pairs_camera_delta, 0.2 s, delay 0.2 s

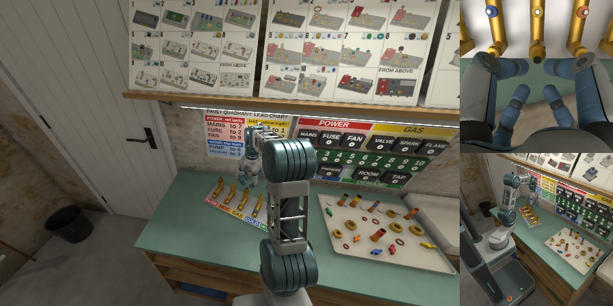R 94 138 804, 0 79 62, -29 -59 75, 35, tips 0 -27 157, 27 0 158, 0 27 157, -26 0 158. Base. Camera 735, 0 -79 -61

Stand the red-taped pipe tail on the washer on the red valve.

position x=+95 y=+24 z=-29 rotation rx=-0.4 ry=+0.3 rz=-0.1 thumb thumb_x=+0 thumb_y=+0 thumb_z=+0 index index_x=+0 index_y=+0 index_z=+0 middle middle_x=+0 middle_y=+1 middle_z=+0 ring ring_x=+0 ring_y=+0 ring_z=+0 | base forward=+0 left=+0 turn_left=+0.0
